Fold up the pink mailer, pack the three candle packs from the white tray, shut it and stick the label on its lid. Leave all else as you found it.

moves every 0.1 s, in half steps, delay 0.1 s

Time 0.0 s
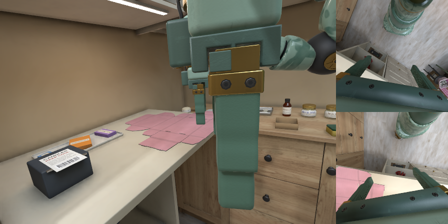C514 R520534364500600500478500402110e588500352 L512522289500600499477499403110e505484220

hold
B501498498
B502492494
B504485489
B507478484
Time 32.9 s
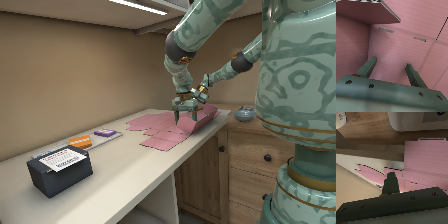C514 R524565505436572475571544445000e583502454 L515570445500600499420500559080e511487380

hold
hold
hold
hold
R508506504503504488500 L500518498
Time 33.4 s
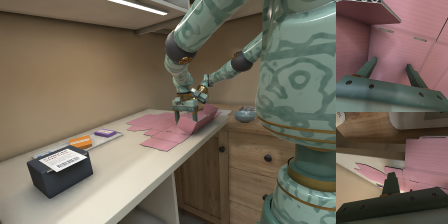C514 R524565504436572474571544445000e584501455 L515570445500600499420500559080e510487380

R518510503507508472510e474504467 L502512494
R524512501508510462500e470502463 L505512490
R528510501512512457511e474504465 L509510488
R528508499516508457500 L517510483
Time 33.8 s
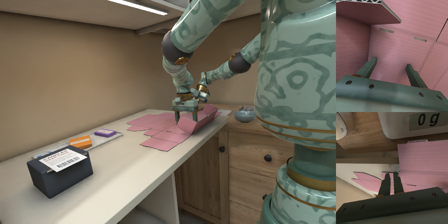C514 R529567505452586482575530442013e579502450 L515570445500600500420500560079e509486379

R522506497516502457500 L525510479
R518506495516494455500 L527512477
R516504497516488455500 L525512479
R514502497512488461500 L523512481
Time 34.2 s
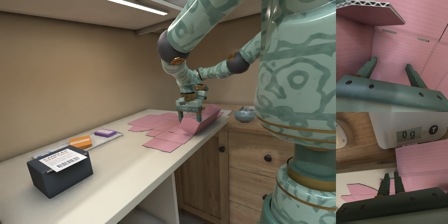C514 R533568505483598494583511445013e575502444 L519570441500600500420500560079e506486377

R512502497508490470500 L521512483
R506500500505494484500
R502500500
hold
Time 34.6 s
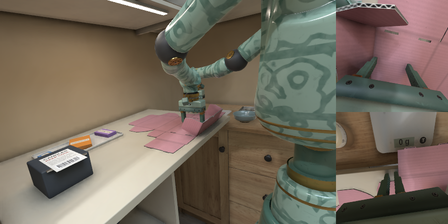C514 R535568504501600499587499451013e574499446 L522570439500600500420500560079e504486376

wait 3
R502500498
R502498496
hold
hold
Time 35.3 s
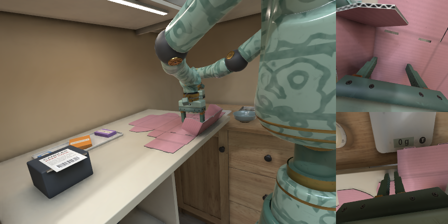C514 R535568504501600499587499450013e574500445 L522570439500600500420500560079e504486376

R492504502500496500500 L496502504
R484506505 L481494515500498500500
R488508505500498500500 L458492534
R494506500 L446498543500496500500
